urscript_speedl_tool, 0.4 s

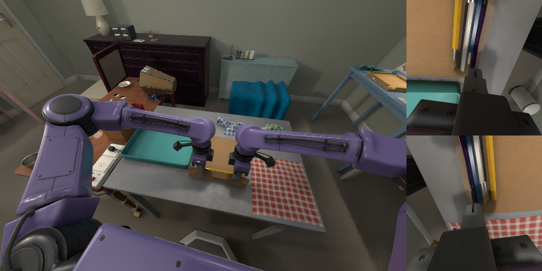R 136 522 243, -3 99 -14, 21 15 97, 2. L -11 522 273, -3 99 -14, -20 -15 -97, 2. Base. Camera 591, 0 75 66, 100 0 0

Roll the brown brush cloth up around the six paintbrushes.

speedl(in_tool([-0.002, 0.039, -0.018, 0.14, 0.00, 0.00]), a=5) # right
rq_move(247) # right
speedl(in_tool([0.002, -0.042, -0.019, -0.15, 0.00, 0.00]), a=5) # left
rq_move(247) # left
set_base([0.000, 0.000, 0.000])
